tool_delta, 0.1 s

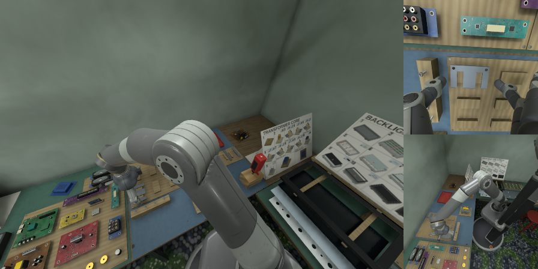R -338 680 315, -1 100 2, -43 -2 90, 103, tips 0 -65 176, 30 124 158, 0 62 178, -30 124 158. Base. Camera 734, 0 68 73, 100 0 0

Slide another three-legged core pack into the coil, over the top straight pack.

R499500508500500500501t500500500i500501499m500500500r500502499 B500500500
